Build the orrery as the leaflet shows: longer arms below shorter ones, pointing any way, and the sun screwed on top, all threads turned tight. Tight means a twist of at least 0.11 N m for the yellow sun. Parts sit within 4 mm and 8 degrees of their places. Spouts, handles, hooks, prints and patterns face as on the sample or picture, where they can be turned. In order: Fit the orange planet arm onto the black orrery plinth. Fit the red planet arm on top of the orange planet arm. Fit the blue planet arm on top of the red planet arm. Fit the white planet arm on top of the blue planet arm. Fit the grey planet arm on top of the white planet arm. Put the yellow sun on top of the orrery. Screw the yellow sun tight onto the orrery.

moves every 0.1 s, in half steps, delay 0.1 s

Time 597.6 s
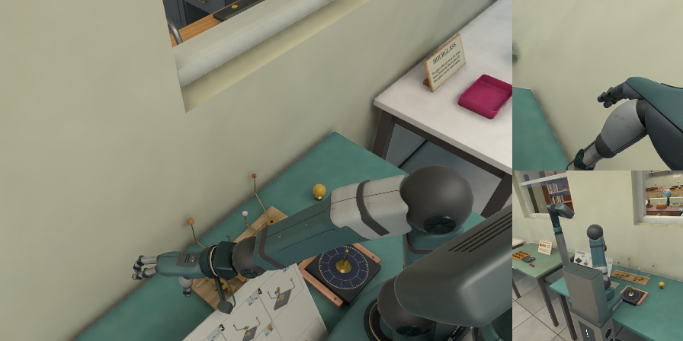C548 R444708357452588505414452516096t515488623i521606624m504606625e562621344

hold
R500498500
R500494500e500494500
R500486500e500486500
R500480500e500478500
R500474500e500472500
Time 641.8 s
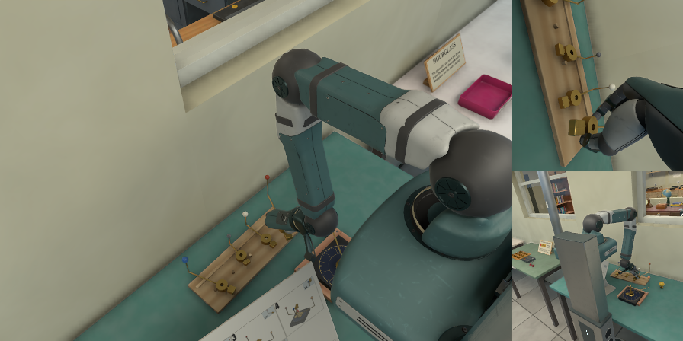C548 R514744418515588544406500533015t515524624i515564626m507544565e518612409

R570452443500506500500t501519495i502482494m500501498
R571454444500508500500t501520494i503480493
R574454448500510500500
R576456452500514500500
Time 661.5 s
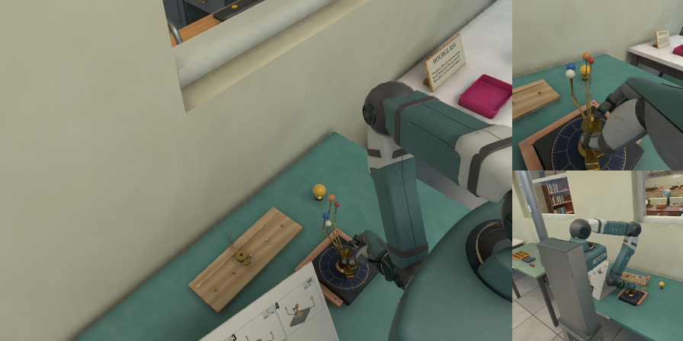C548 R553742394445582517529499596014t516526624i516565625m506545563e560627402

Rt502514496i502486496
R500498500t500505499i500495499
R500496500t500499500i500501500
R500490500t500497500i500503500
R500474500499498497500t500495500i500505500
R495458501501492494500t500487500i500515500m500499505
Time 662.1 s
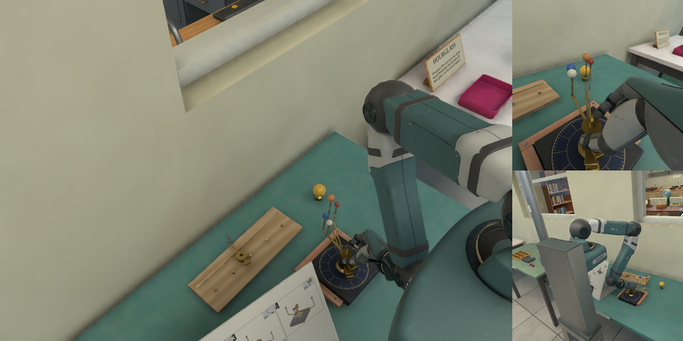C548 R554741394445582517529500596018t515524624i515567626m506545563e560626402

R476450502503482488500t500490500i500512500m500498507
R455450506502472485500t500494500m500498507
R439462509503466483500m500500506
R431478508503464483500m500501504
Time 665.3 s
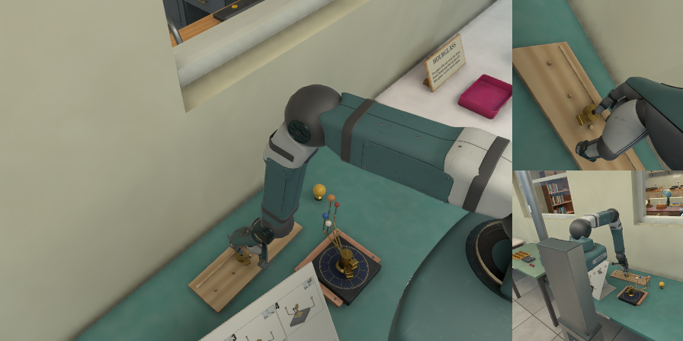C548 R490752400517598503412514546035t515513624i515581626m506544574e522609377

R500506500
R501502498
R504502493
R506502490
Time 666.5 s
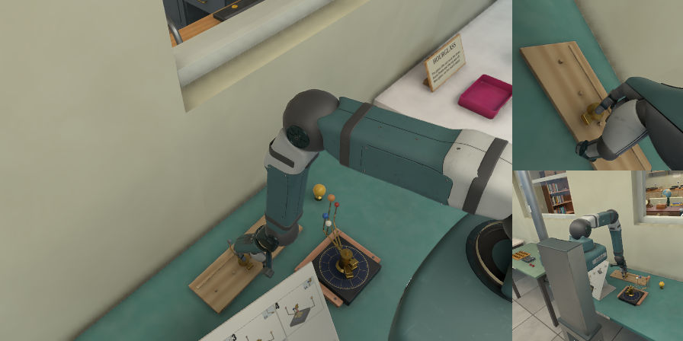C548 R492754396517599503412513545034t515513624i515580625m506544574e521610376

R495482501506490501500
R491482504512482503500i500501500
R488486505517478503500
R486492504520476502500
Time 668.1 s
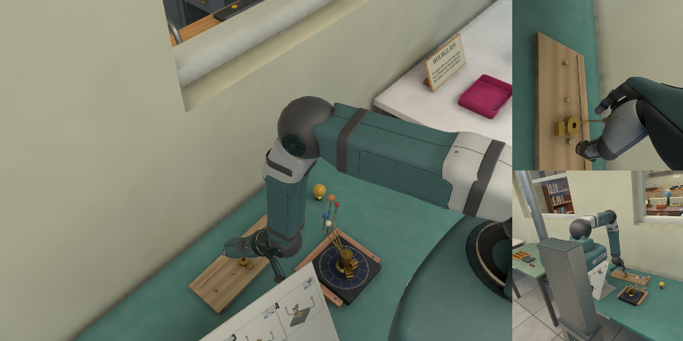C548 R484749399502589546400500505033t515514624i515579625m506544574e519613373

R499536497514488499500t500504500i500495500
R499526497507492500500t500504500i500495500
R501516498t500504500i500495500
Rt500504500i500494500
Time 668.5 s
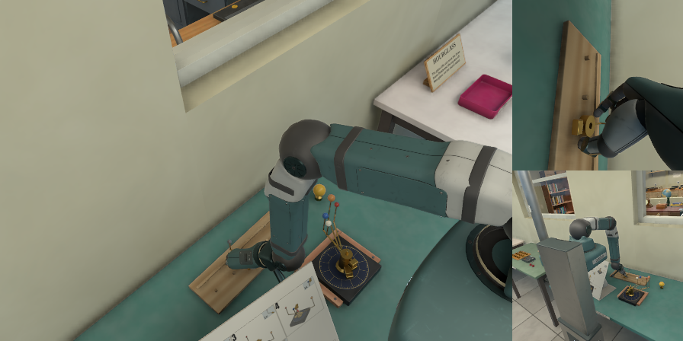C548 R484756399498584554400500497025t516519625i515573626m506544574e519623371

Rt500504500i500494500
R500500500500500500500t500505500i500494500
Rt500505500i500499500
Rt500503499i501496499
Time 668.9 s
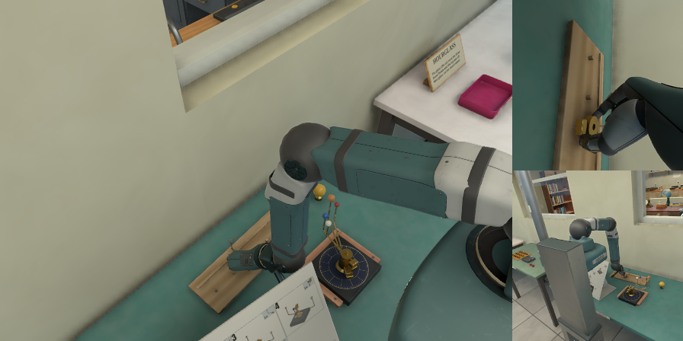C548 R484758399498584555400500496017t516524625i515567626m506544574e520623371

Rt501510498i502488497m500500498
Rt501516495i502481494m500500497
Rm500500497
R500496500t500509498i501491497m500500497
R502480501t500508499i501492498m500500497
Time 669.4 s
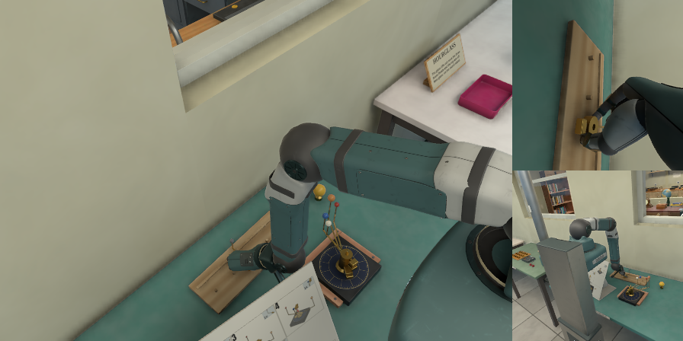C548 R484758399498584555400500496014t516525624i515565625m506544571e520624371

R505458503m500500497
R524438507500504500500t500509498m500500497
R546424513500508500500t501510498i502491498m500500497
R565424515500512500500t501512497i502488497m500500497
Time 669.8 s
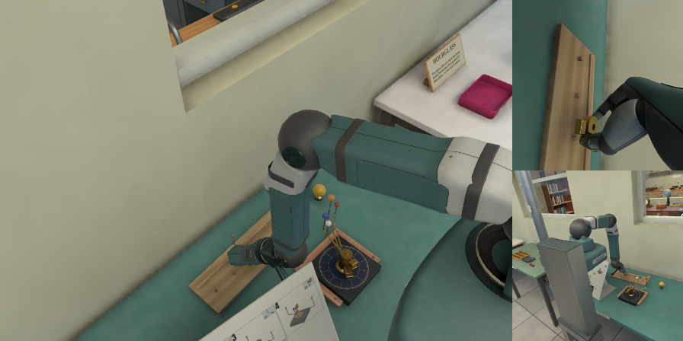C548 R486750400499584555400500497015t516525625i515565625m507544568e519615373

R577428514500514500500t501513497i502486496m500500497
R587436509500514500500t501515496i502484495m500500497
R592442505500516500500t501517495i503483494m500501498
R597450500500516500500t501519494i503481493
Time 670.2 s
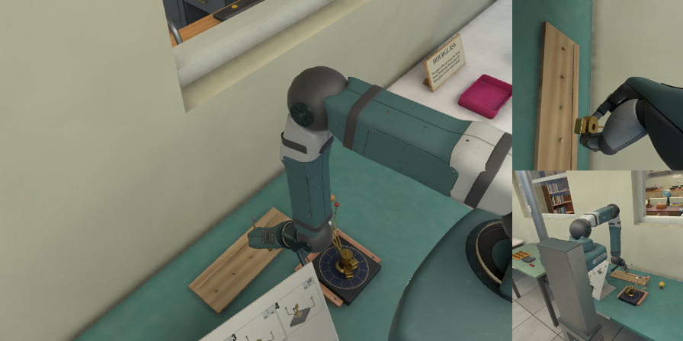C548 R502734402503584554400500507014t516525624i515565625m507544564e523600379

R599456497501516498500i503481494
R602464492501518498500
R605472486500520500500i503482494
R605480482500520500500
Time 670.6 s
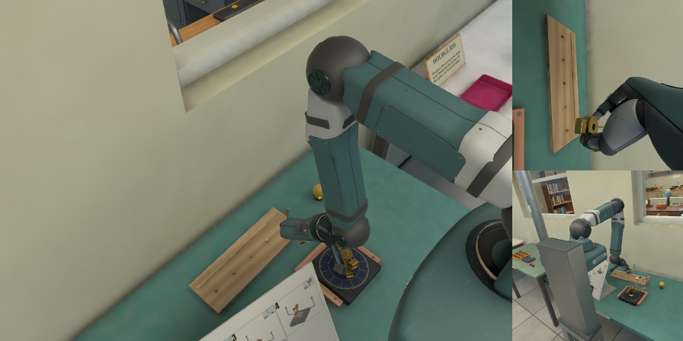C548 R523724400510584554402500519014t516526624i515565625m507545563e531593386

R603492478501520498500
R595512479501520498500
R583530481501518498500
R555538485500514500500
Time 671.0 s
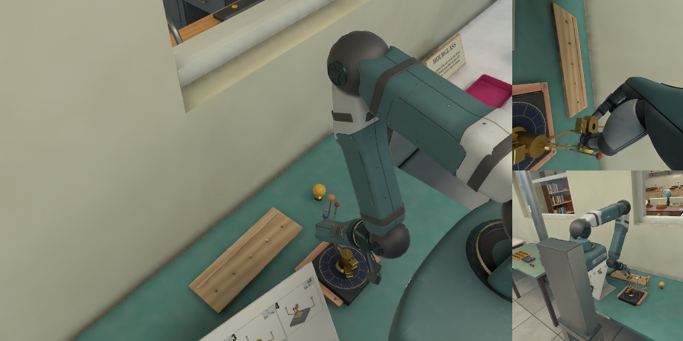C548 R544723395518584552406500533014t516526624i515565625m507545563e540598394

R526536494
R510522499
hold
hold
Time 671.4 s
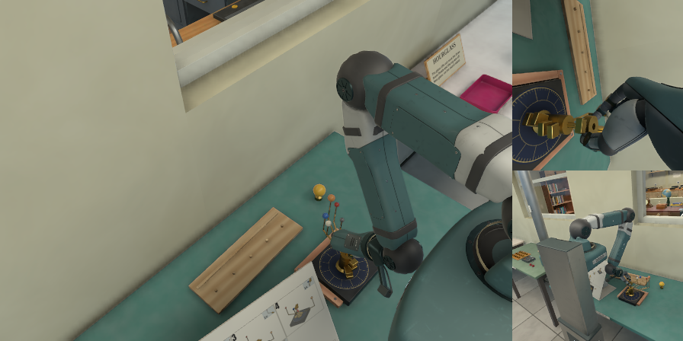C548 R552730393521584550408500539014t516526624i515565625m507545563e545608398

R500500500500500500500
R500502500
R502508501497504501500
R501514503496506502500
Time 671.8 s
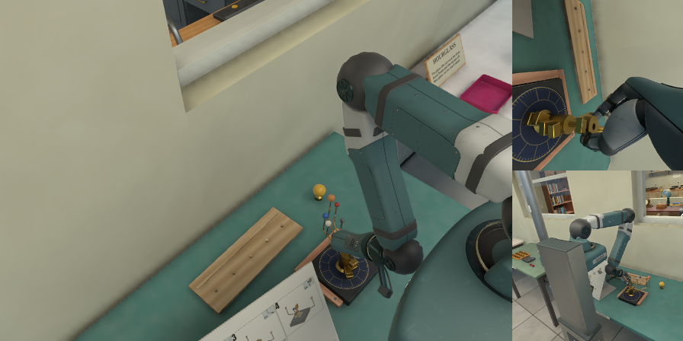C548 R552730393521584550408500539014t516526624i515565625m507545563e545608398

R501516503496504502500
R500518500
R500518500
R500518500
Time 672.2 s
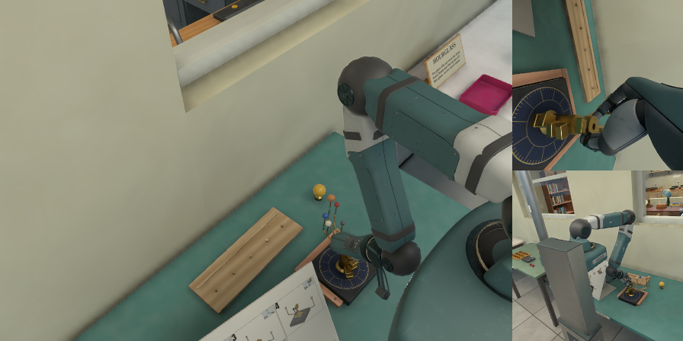C548 R552734393521585548409499542014t516526624i515565625m507545563e545611398

R500518500
R500516500
R500510500
hold
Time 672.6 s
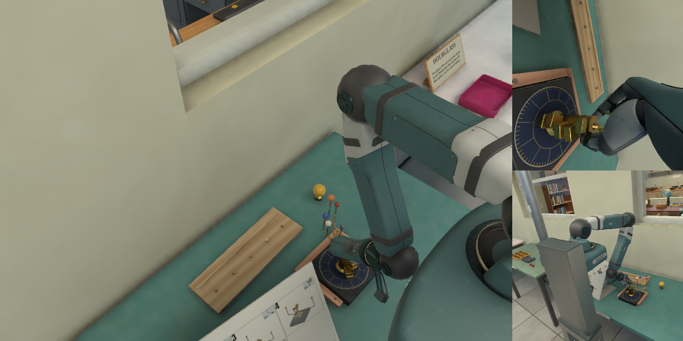C548 R552738393521585548409499542014t516526624i515565625m507545563e546615398

R500500500
hold
Rt501514497i502485496
Rt500505499i500495499
R500498500t500499500i500501500
R500496500t500497500i500503500
R500492500t500495500i501505500
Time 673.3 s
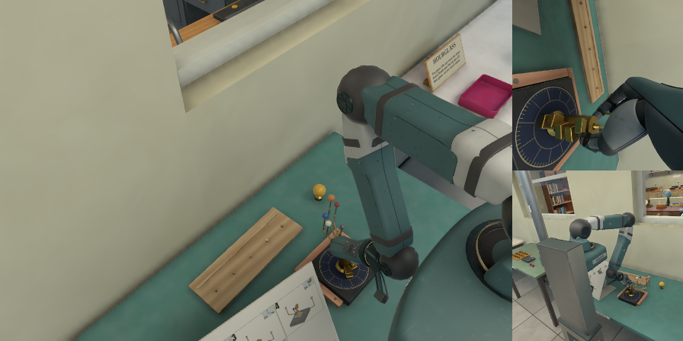C548 R552738393521585548409499542017t516524624i515567626m507545563e546615398

R500476500t500483500i501518500m500499505
R501458503499502502500t500487500i500515500m500499506
R502440517495510504500t499492500m500500506
R503430532491520508500m500500506
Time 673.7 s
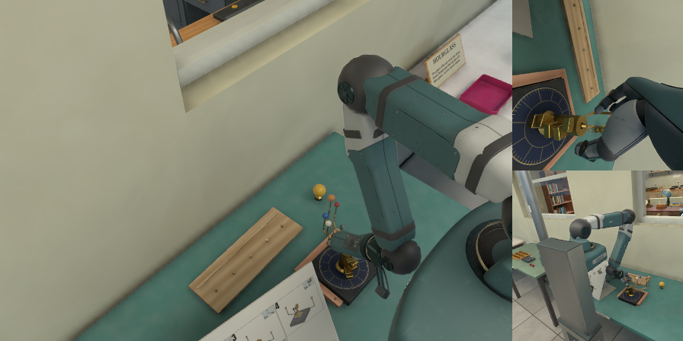C548 R552731394521586547410499543038t516511624i516582626m507544568e545610398

R502440545488526514500m500500505
R501460554487530515500
R498478563487532515500
R497488570487530515500
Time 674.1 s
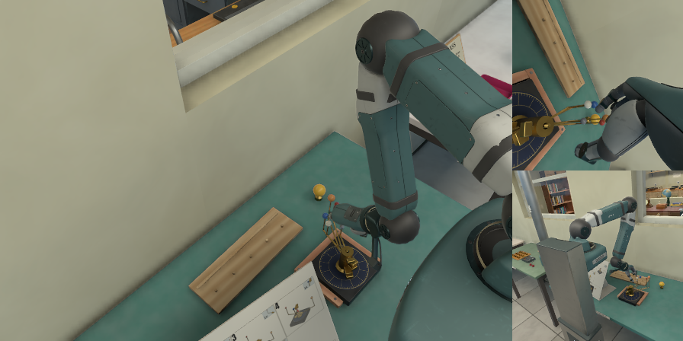C548 R552721403521592534420495560039t515510624i515584626m507544573e551591400

R494496575487530515500m499500501
R493502581486530517500
R489508588486530517500
R486514596486530517500
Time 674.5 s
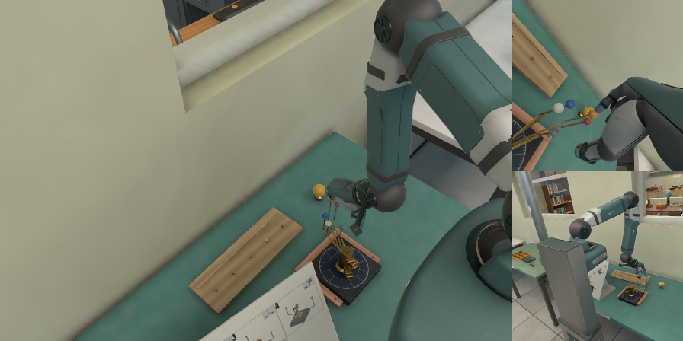C548 R551720417517596522435494575039t515510624i515584626m506544574e557583401

R483522601488530516500
R482530603488528516500
R482538600489526515500
R482546596490522513500
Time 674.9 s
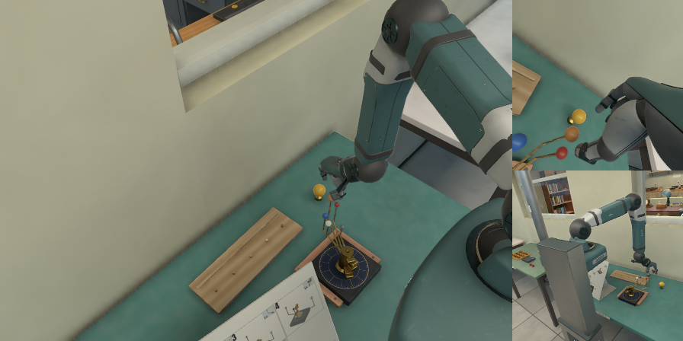C548 R546726441507599508456496590039t515510624i515584626m506544574e561586403

R484556583493520512500
R486562568495516509500
R489556542497508505500
R495544520501504503500
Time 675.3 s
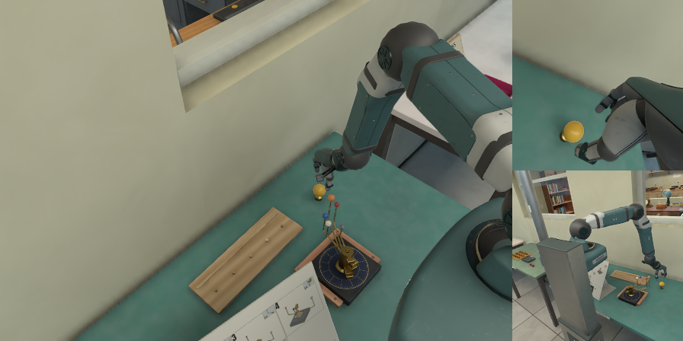C548 R542738457500600501469499595039t515510624i515584626m506544574e563600406

R500524504
hold
hold
R500520500t500505500i500496500
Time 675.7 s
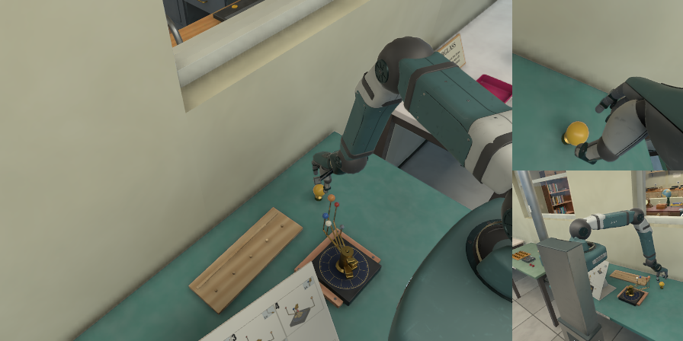C548 R542743458499600502470498595039t515510624i515584626m506544574e563607406

R498540499
R498544499i500496500
R500536500t500504500i500495500
R500524500i500495500
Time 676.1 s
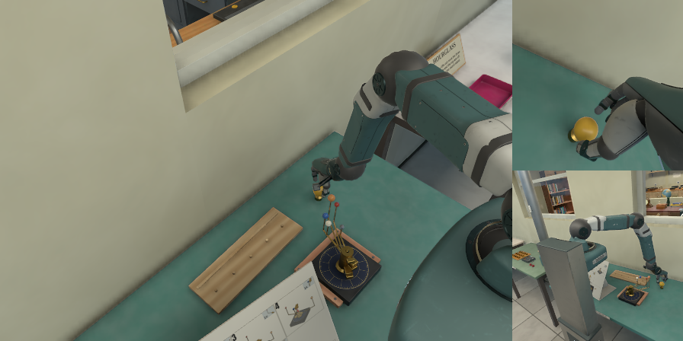C548 R542750459499600502470498595032t515515624i515579626m506544574e563613406

R500514500t500504500i499494500
Rt500504500i499494500
R500502500t500504500i500494500
R500500500t500504500i500493500
